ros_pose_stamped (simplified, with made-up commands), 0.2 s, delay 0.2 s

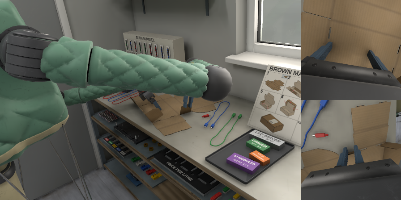R 778 -101 72, -25 6 -97, -93 27 26, 20. L 746 136 18, 40 -14 -91, -32 -95 0, 109. Base. Camera -112 -1029 699, 53 74 -41, 77 -62 -13
right_pose: {position: {x: 0.7785, y: -0.1006, z: 0.0716}, orientation: {x: 0.596, y: -0.792, z: -0.101, w: 0.080}}
right_gripper: {position: 0.0196}
left_pose: {position: {x: 0.7458, y: 0.1361, z: 0.0177}, orientation: {x: 0.963, y: -0.158, z: 0.215, w: 0.035}}
left_gripper: {position: 0.1094}
base: {forward: 0.0000, left: 0.0000, turn_left: 0.000}

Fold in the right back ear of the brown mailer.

right_pose: {position: {x: 0.7981, y: -0.0402, z: 0.0650}, orientation: {x: 0.602, y: -0.793, z: -0.075, w: 0.058}}
right_gripper: {position: 0.0197}
left_pose: {position: {x: 0.7468, y: 0.1365, z: 0.0049}, orientation: {x: 0.963, y: -0.163, z: 0.212, w: 0.034}}
left_gripper: {position: 0.1100}
base: {forward: 0.0000, left: 0.0001, turn_left: 0.001}
